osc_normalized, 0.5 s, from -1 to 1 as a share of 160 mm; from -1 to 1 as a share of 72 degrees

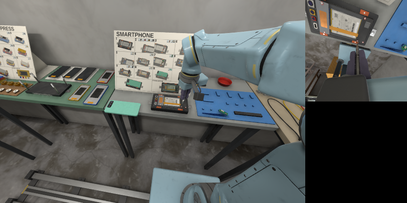R 382 115 99, 1 0 -100, 48 -88 0, 7. Base. Head 8 46. Camera 19 196 427, 69 10 -72, 14 -99 0

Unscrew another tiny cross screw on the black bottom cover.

[-0.008, -0.019, 0.000, 0.000, 0.004, 0.736, 1.00, 0.000, 0.000, 0.000, 0.000, 0.000]
